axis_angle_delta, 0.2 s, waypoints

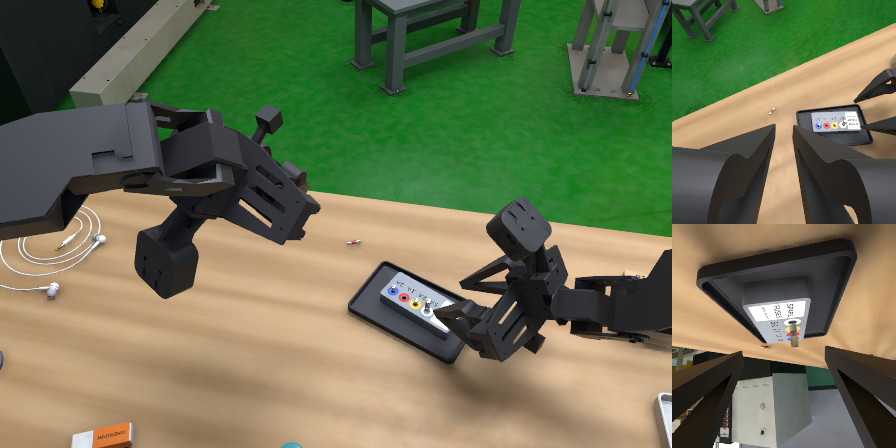R 380 -206 64, 43 69 -58, -83 55 4, 56. L 365 -29 231, 62 -35 -70, -57 -82 -10, 12. Camera -37 -131 595, 70 11 -71, 13 -99 -2

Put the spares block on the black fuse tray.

right position: -1.6 -1.7 3.2; rotation: 0.96 -0.27 0.01 0.7
left position: 0.0 0.0 0.0
